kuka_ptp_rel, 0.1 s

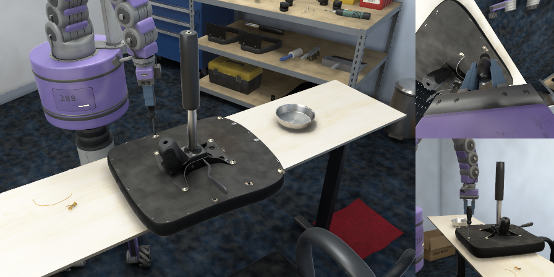R joints -45 9 5 30 -15 10 -37, 335 297 208, 1 4 -100, -100 0 -1, 29. Torso joints 103. Base. Camera 1474 411 826, -82 5 -57, 7 100 -1

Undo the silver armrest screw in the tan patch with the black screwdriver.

PTP_REL {A1 -0.91, A2 0.02, A3 1.88, A4 -0.19, A5 -5.22, A6 0.58, A7 -8.73}
GRIP(0.0)
